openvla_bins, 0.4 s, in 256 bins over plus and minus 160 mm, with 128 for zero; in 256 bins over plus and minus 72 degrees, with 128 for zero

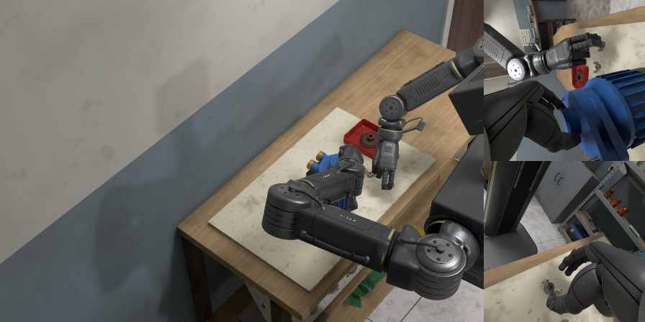R 399 49 2079, 6 68 73, -26 72 -65, 41, tips 13 12 105, 20 66 105, 5 66 105, -8 34 55, -18 33 50. L 246 7 1968, -47 1 88, -77 49 -41, 21, tips 13 -16 104, 13 -62 105, 5 -38 53, -9 -36 47, -18 -35 43. Base. Camera 1623, -6 -68 -73

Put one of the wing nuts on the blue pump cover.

130 139 140 128 126 126 87 128 131 128 128 124 128 128 123 128 128 128 128 128 128 128 128 128 128 128 128 128 20 128 128 128 128 128 128 128 128 128 128 128 128 128 128 128 128 128 128
